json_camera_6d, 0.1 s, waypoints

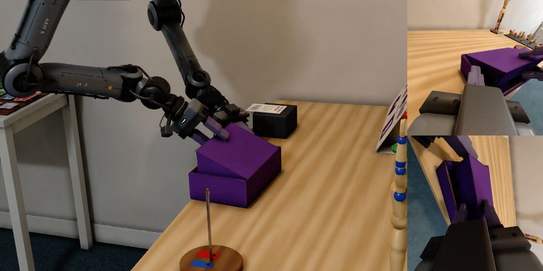R 38 14 1731, 78 60 17, 58 -60 -55, 41. L 127 4 1822, 51 48 -72, -86 22 -46, 0. Base. Camera 730, -5 -94 -35
{"right": {"position": [0.038, 0.014, 1.731], "rotation": [0.223, -0.530, 0.818, 0.579, -0.604, -0.549], "gripper": 0.041}, "left": {"position": [0.127, 0.004, 1.822], "rotation": [0.067, -0.851, -0.521, -0.859, 0.217, -0.464], "gripper": 0.000}, "base": [0.000, 0.000, 0.000]}

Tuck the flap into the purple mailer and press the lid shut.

{"right": {"position": [0.036, 0.018, 1.733], "rotation": [0.237, -0.543, 0.806, 0.628, -0.547, -0.554], "gripper": 0.040}, "left": {"position": [0.125, 0.012, 1.827], "rotation": [0.081, -0.834, -0.545, -0.859, 0.219, -0.463], "gripper": 0.000}, "base": [0.000, 0.000, 0.000]}
